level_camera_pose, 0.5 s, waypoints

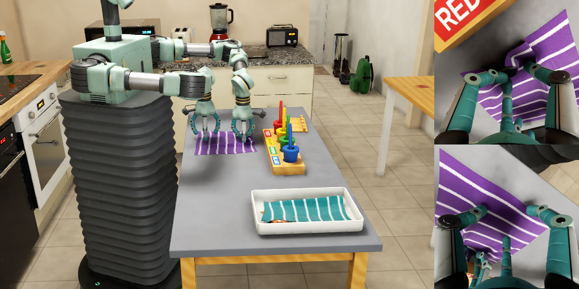R -68 702 1695, 0 100 0, -1 0 100, 78, tips 0 -47 147, 41 23 147, -41 23 147. L 89 723 1689, 0 100 -1, 1 -1 -100, 21, tips 0 42 148, 7 -2 138, -6 -2 138. Base. Camera 739, -1 41 91, 100 3 0
R483675674500600500499500600078t500500500i500500500m500500500 L522681672500600499501499400021t500500500i500500500m500500500 B500500500

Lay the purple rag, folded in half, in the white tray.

R483676674500600500499500600078i500501500m499500500 L522681672500600500501500400024t500486495i483514497m519510496
